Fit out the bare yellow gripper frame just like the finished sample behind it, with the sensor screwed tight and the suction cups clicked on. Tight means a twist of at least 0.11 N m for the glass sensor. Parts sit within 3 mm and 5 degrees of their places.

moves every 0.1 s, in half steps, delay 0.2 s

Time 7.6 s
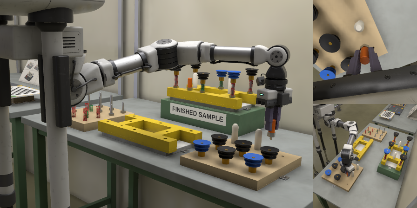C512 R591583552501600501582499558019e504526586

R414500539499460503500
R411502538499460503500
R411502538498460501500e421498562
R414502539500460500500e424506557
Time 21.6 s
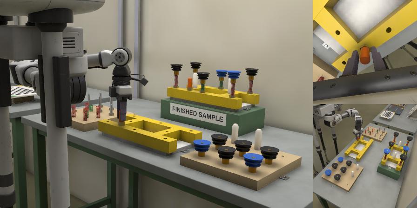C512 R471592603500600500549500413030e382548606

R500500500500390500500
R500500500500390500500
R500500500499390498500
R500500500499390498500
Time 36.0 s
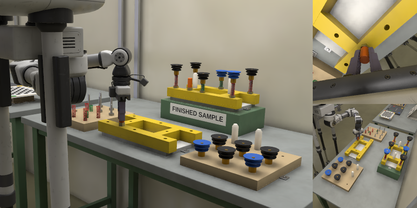C512 R471592603500600500525500403019e382549606

hold
R500490500
R499470498
R501452497500498500507
R506446498
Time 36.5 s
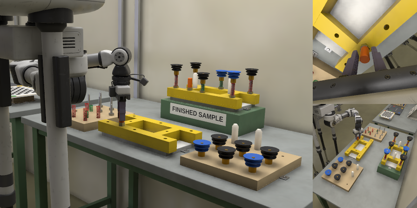C512 R471591603500600500525500403031e382548606

R522454495500490500500
R547470489500478500500
R568484482500468500500
R577490479500462500500
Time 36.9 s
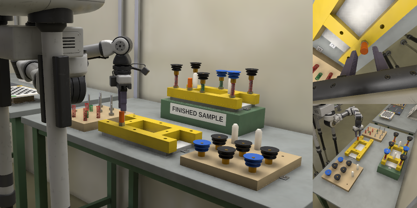C512 R473581602500600500528500404038e385543608

R579494478500460500500
R578498476500462500500
R579500478500462500500
R577500479499460498500
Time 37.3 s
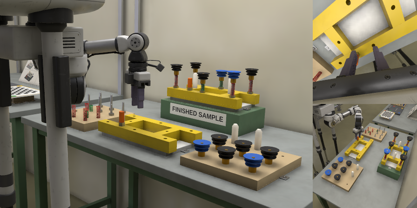C512 R488579599499600500551501414038e401534615

R579500478499460498500
R578500476499462498500
R579500478500462500500
R579500478500462500500
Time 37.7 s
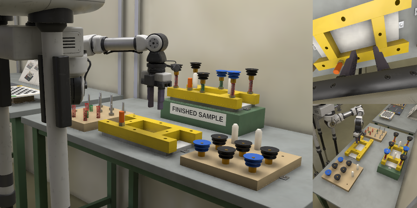C512 R504579594499600500574501432038e418528619

R579500478499462498500
R578500476499462498500e578474489
R577500479500462500500e578478487
R577500479502462499500
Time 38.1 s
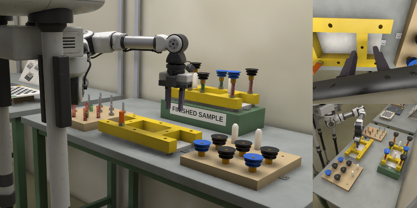C512 R521579590499600500589501455038e436524619

R579500478501460497500
R579500478499460498500
R579500478499462498500
R579502478502462499500
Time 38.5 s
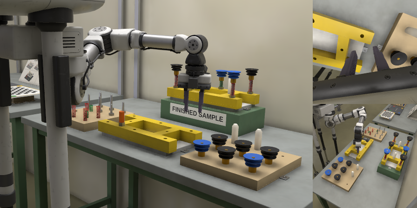C512 R537579586499600500598501482038e453520616

R579502478502462499500
R578504476499462498500
R575508479499464498500
R570514481499466498500
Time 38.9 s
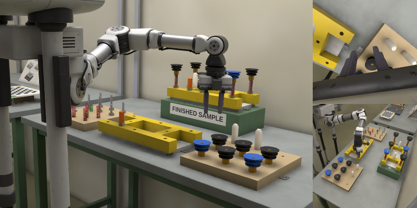C512 R554579581499600500599501510038e470519611

R558518483502472499500
R541520489502480499500
R522516495499490498500
R508508497499496498500
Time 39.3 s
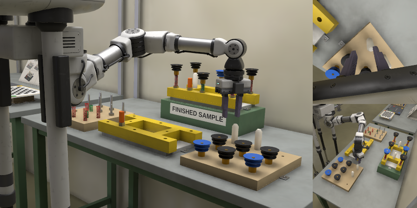C512 R570582577499600500593501536038e485522603

hold
hold
hold
R501514502
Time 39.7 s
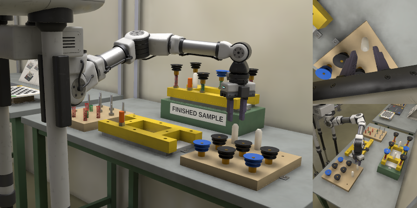C512 R572584577499600500592500539038e486522603

R500530500
R500548500
R500556500
R500548500
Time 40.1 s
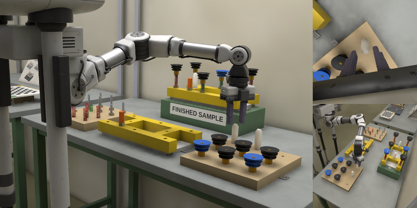C512 R572588577499600500592500539038e486524603

R500534500
R500516500
hold
R500500500
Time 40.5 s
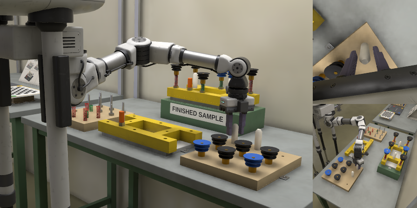C512 R572597577499600500592500539038e487528604

R500500500500500500462
hold
hold
hold
hold
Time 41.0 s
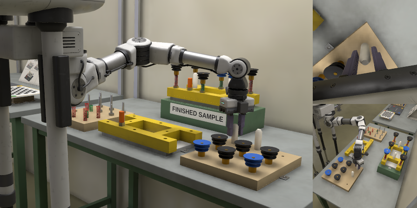C512 R572597577500600500592500539024e487528604

hold
R500496500
R500482500
R500464500
R496450501
R487446506
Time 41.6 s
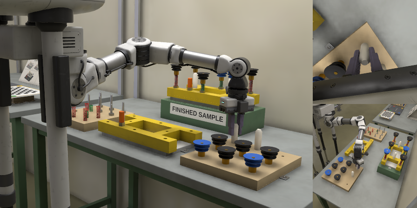C512 R572596577499600500592500539021e486528604

R458454520
R432466535
R411480544e412490546
R404486547e406506548
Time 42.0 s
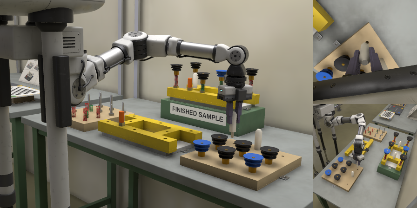C512 R568586578500600500592500539021e482522605

R402494547e403512545
R402498549e400504535
R402498547
R402498547
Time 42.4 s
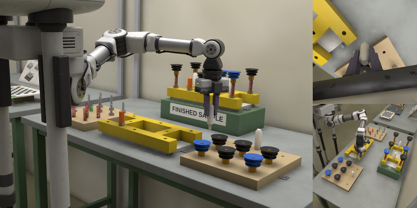C512 R548582588500600500592500539021e462522615

R404498548
R402500549
R402500547
R402500547
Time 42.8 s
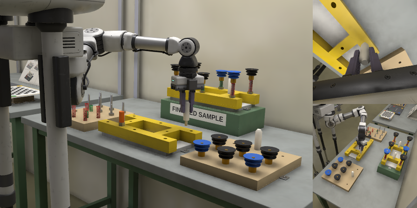C512 R528582597500600500592500539021e440522619

R404498547
R402498549
R402498549
R404502547
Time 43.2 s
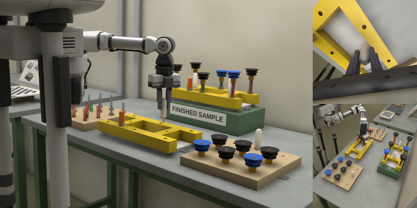C512 R507582607500600500592500539021e418523617

R411504542
R422506538
R442508530
R464510518
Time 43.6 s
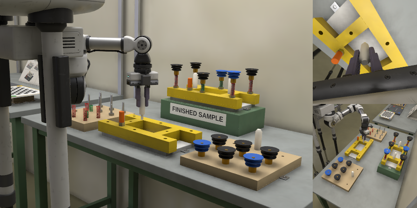C512 R487582616500600500592500539021e397526611

R484508508
hold
hold
hold
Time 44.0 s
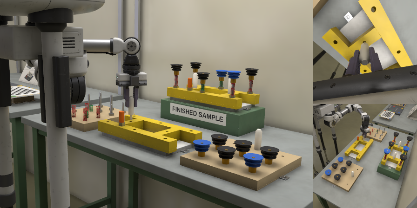C512 R479584620500600500592500539021e389528608

hold
hold
R501500502
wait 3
R500504500
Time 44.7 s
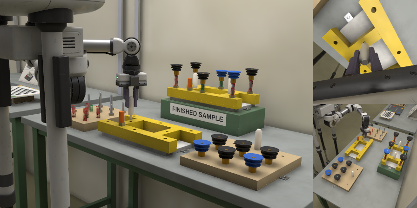C512 R479584620500600500592500539021e390528608

R500506500
R500510500
R500514500
R499520498
R502526499
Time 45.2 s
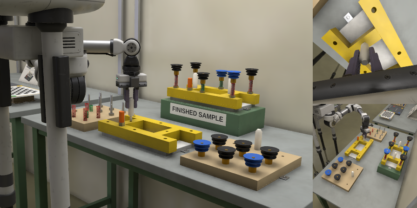C512 R479585620500600500592500539021e389529608

R500526500
R500520500
hold
hold
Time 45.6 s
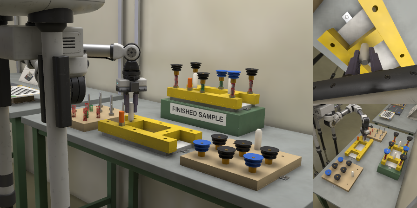C512 R479590620499600500592501539021e389531609

R500504500500500500512
hold
hold
hold
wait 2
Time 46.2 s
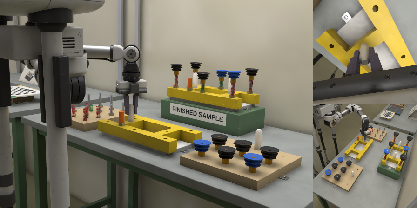C512 R479591620500600500592500539023e389531609

R500496500
R501480502
R501462502501500502505
R500446500
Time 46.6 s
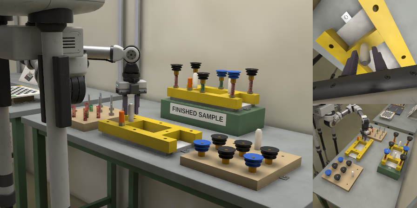C512 R479591620500600500592500539033e389531609

R505440496500500500500
R527454485
R553474470
R579490457
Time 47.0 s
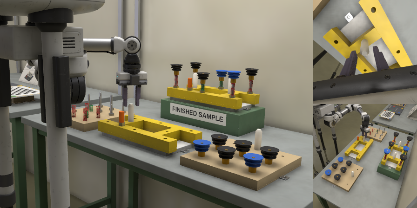C512 R479581620499600500592501539038e390527608

R591496449
R596498445
R598498445
R598500445
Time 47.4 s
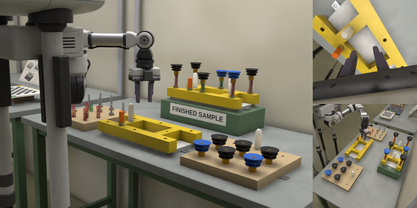C512 R494577612499600500592501539038e404522613

R598502445
R598502445e609506510
R598500445e611524510
R596502447
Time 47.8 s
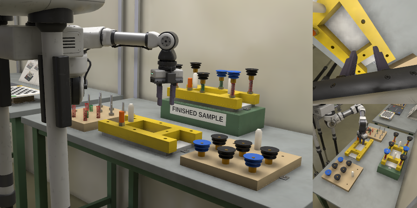C512 R517577600498600500592501539038e432520618

R598502446499500498500
R598500445
R596500445
R596500445
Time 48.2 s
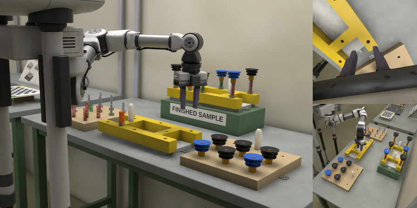C512 R535578590499600500592501539038e450522618

R598502446
R598500446
R596502447
R596504445
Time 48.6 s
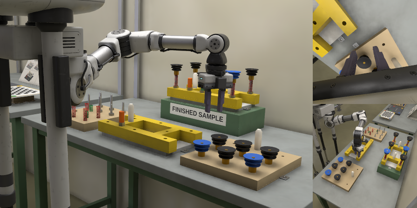C512 R555578579499600500592501539038e472522611

R596508447
R589516452
R577524458
R554528472
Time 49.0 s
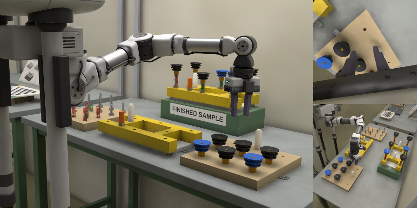C512 R578579567499600500592501539038e496526596

R531526486
R511516496
hold
hold
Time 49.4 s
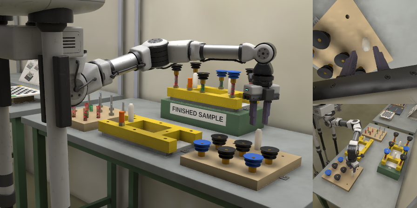C512 R588584561499600500592501539038e503529589

hold
R501514502
R501530502
R501546502
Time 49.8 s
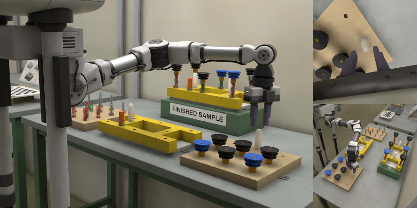C512 R588584562500600500592500539038e503530590

R500554500
R497548499
R500532500
R500516500
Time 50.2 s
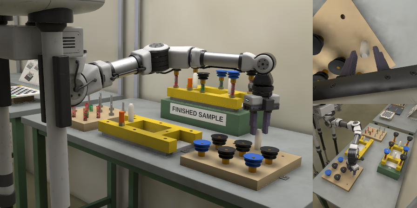C512 R588593562499600500592501539038e503533591

R500506500
hold
R500500500500498500462
hold
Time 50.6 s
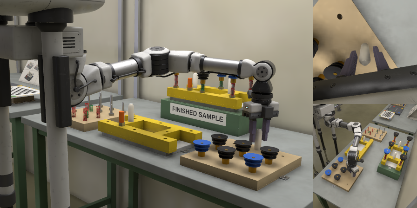C512 R588597562499600500592500539038e503535591

R500500500500500500500
hold
hold
hold
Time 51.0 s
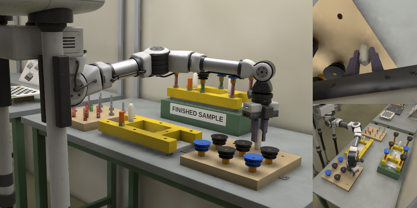C512 R588597562499600500592500540022e503535591

R500496500
R500480500
R500464500
R496452501
R485448505
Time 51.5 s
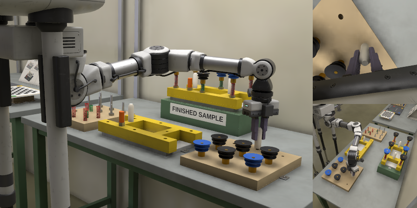C512 R588595562500600500592500539021e503535591

R459452516
R428464526
R408478535
R401488537
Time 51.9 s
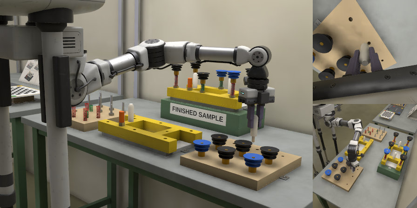C512 R580584564500600500592500539021e496528597

R399494538
R399496538
R399498538
R398498536
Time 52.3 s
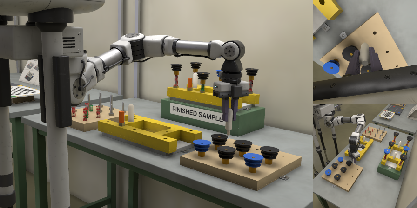C512 R562582571500600500592500539021e482525606

R396498536
R397500538
R397500538
R399502538
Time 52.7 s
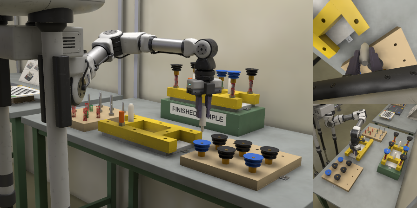C512 R538582579500600500592500539021e456522617

R406504533
R417506530
R440508522
R463510514
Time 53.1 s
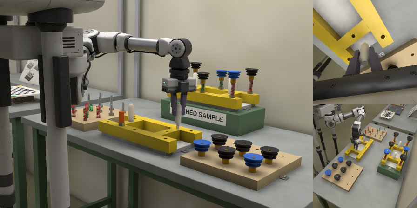C512 R520582585500600500592500539021e439523619

R484508508
hold
R498500501
hold
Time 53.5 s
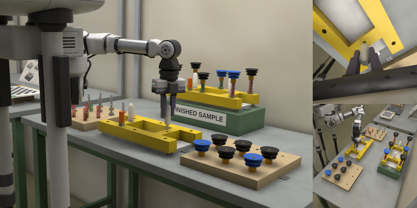C512 R513584587499600500592501539021e429524619

hold
R500502500
R501506502
R501510502
R500514500
R499520498
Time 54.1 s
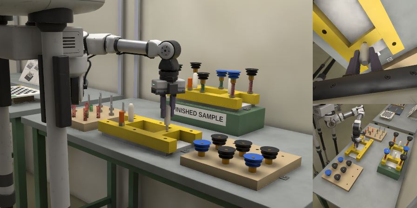C512 R513585588499600500592501539021e429524620

R499524498
R500524500
R500520500
R500512500
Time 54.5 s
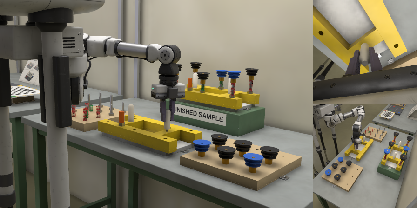C512 R513590588499600500592501539021e429527620

hold
hold
R500502500500500500512
hold
hold
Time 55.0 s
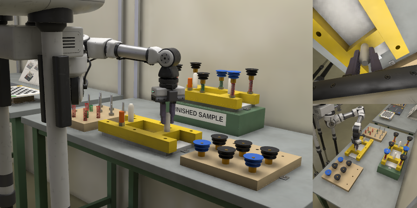C512 R513591588499600500592501539021e429527620

hold
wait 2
R500490500
R500470500
R500450500500500500493
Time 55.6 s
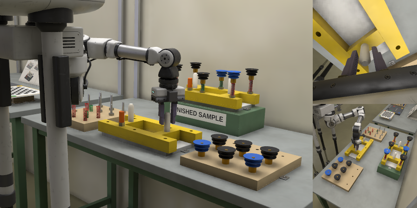C512 R513591587499600500592501539033e429527620

R500438500
R489446516
R470466542
R450484565
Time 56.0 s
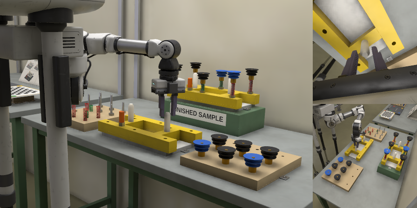C512 R513582587499600500592501539033e429523619

R437492582
R431496590
R430498593
R431500590
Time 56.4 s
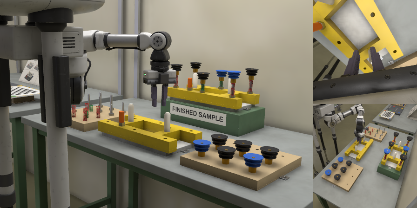C512 R502577602500600500592501539026e411525617

R431500590
R431500590
R429500591
R429500591
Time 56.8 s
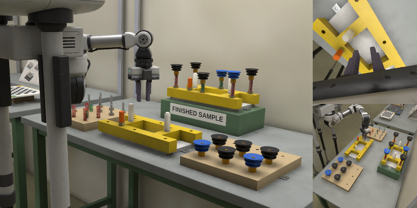C512 R489577618500600499592500539026e399529613

R430500593
R431500592
R431500590
R431500590
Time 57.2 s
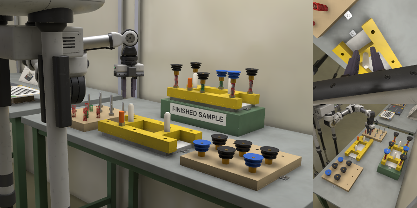C512 R473577637500600499592501539026e389532609

R429500591
R431502590
R431504590
R434510587
